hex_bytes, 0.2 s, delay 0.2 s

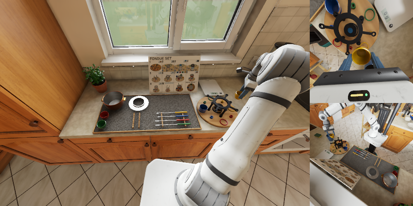R 556 504 523, -1 100 0, 49 0 87, 57. Base. Camera 687, 0 75 66, 100 0 0

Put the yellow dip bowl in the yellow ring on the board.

7EB81196B7EF80C7EF937800800800
